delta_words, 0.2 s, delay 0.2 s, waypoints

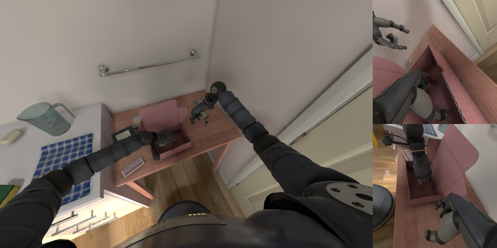R 75 559 447, 16 96 -23, -94 22 26, 37, tips 15 11 124, 15 82 126, 7 44 74, -10 40 66, -22 39 60. L -116 674 377, -11 97 21, -88 0 -47, 49, tips 18 -1 124, 15 -87 125, 6 -44 72, -10 -41 64, -21 -39 59. Base. Head -10 52. Camera 691, 0 79 62, 100 0 0

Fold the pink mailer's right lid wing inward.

R right 2 down 1 away 17 tipnear 11 cw 13 tipleft 5t500500500i500500500m500500500r500501499l500500500 L left 5 down 13 away 1 tipaway 0 close 4t497495500i500499500m500500500r500500499l501500499 B500500500 E497500
